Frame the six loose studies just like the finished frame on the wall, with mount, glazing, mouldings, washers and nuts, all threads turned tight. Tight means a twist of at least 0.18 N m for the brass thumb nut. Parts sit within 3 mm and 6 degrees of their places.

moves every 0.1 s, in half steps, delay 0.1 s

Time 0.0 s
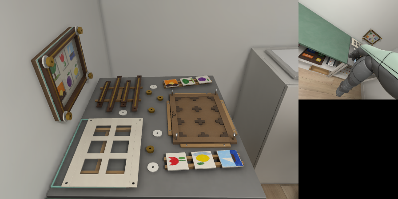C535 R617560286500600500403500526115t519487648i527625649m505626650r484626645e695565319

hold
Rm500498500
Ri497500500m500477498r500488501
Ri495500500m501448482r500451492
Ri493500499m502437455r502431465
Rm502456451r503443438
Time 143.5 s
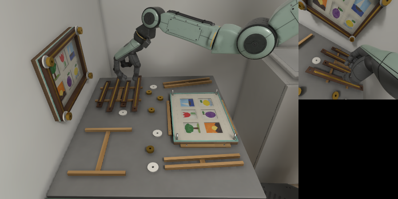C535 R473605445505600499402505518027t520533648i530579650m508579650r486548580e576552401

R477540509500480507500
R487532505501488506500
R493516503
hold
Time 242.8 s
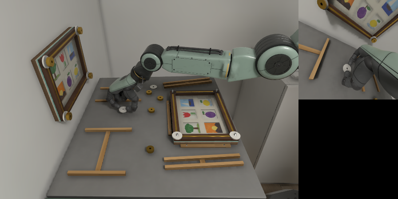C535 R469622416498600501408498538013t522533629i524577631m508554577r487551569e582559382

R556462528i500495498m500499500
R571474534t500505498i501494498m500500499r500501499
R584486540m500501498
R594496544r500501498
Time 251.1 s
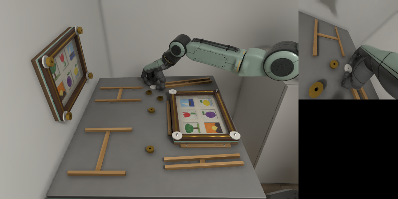C535 R500629461498600501426498567018t522529629i523582630m508552590r487549580e599569398

Rt500503500i500496501
Rt500503501i500496501
Rt500499500i500500501
Rt500501499i500499499m500500499r500500499
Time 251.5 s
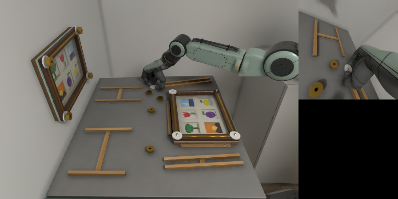C535 R500629461498600501426498567013t522532629i523577631m508552590r487549580e598569398

Rt500503498i500497498m500500496r500500496
hold
Rt500504499m500500496r500500496
Ri501495499m500500496r500500497
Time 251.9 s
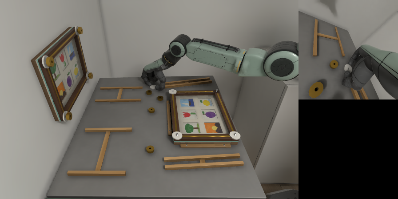C535 R500629461498600501426498567013t522533628i523578630m508552586r487549576e599569398

Ri501494498m500500496r500500497
Rm500500496r500501497
R500504500
R500500500m500500496r500501497
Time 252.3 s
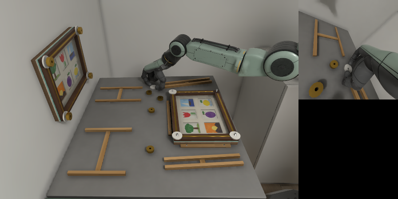C535 R500629461498600501426498567013t522533629i523578630m508552582r487549573e599569398

R500492500
R503474499m500501497r500501497
R509456497
R528446490
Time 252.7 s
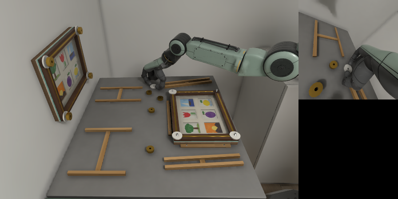C535 R500626461499600501426498567013t522533629i523577630m508553577r487550569e599570397

R546444485
R563456478
R577472472
R591486469
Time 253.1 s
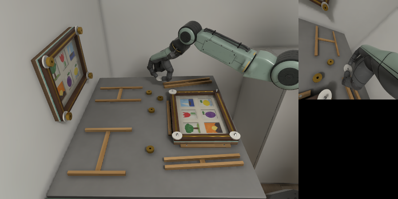C535 R507616459498600501426498567013t522533629i523577630m508553576r487551568e606577394

R599494468
R603500465
R604502464
R604502464
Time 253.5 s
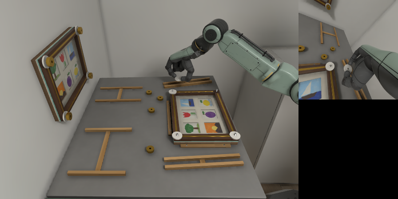C535 R530613450498600502426497567013t522533629i523577630m508553576r487551568e622589386

R602502463
R601506464
R597512467
R581516473
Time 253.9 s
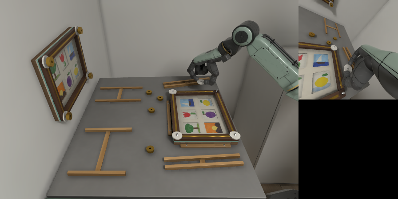C535 R553613442498600502426497567013t522533629i523577630m508553576r487551568e639597376

R558516481
R533512491
R512506496
hold
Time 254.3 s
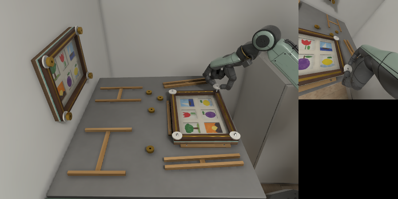C535 R566616437498600501426498567013t522533629i523577630m508553576r487551568e649600369

hold
hold
R498502499
R497506498
R497508498
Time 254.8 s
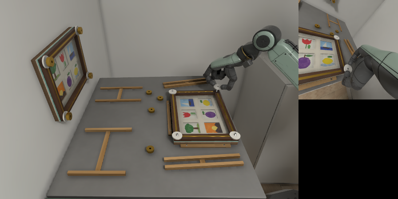C535 R566616437499600501426498567013t522533629i523577630m508553576r487551568e649600369

R497508498t501504498i501495499m500501499r500501499
hold
hold
hold
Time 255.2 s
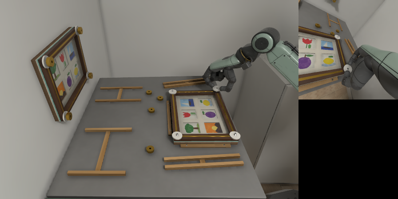C535 R566618437499600501426498567013t523533629i524577631m508554576r487551567e649600368

R500502500
R500506500
R500506500
R500506500
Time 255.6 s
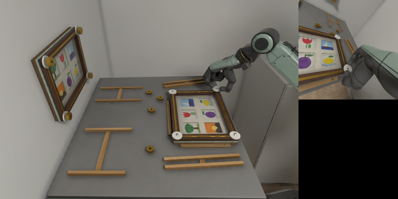C535 R566618437499600501426499567013t523533629i524577631m508554575r487552567e649600368

hold
hold
hold
R500502500
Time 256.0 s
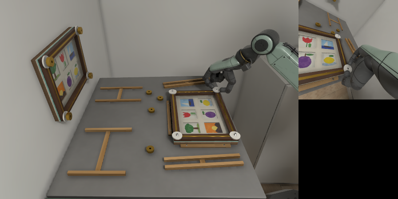C535 R566619437499600501426499567013t523533629i524577631m508554575r487552567e650600368

R500506500
R500508500
R500506500
R500504500
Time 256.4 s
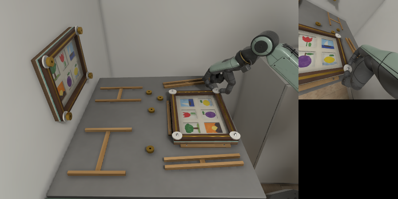C535 R566620437499600501426498567013t523533629i524577631m508554575r487552567e650600367

hold
hold
hold
Rt499502499i500497499
Rt499500500i500499500
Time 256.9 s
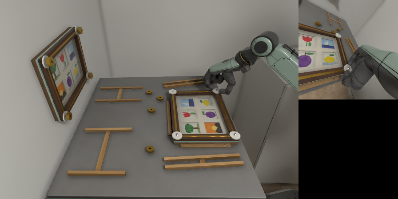C535 R566621437499600501426498567013t523533629i524577631m508554575r487552567e650600367

Rt500499500i500501500
hold
Rt501498500i500502500
Rt500496500i499505500m500499506r500498505
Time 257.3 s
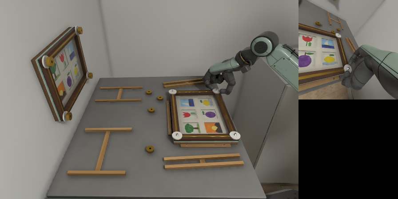C535 R566621437499600501426498567014t523533629i524578631m508554575r487552567e650600367

Rt500493500i499508500m500497509r500498506
Rt499496499i499506499m500498509r500499508
Rt499498500m500500507r500499507
Rm500501505r500499506
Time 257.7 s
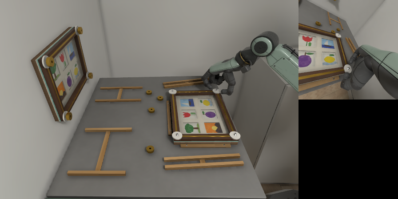C535 R566621437499600501426498567023t522526629i523586631m508552585r487550575e650600367

hold
hold
R500488500
R500476500
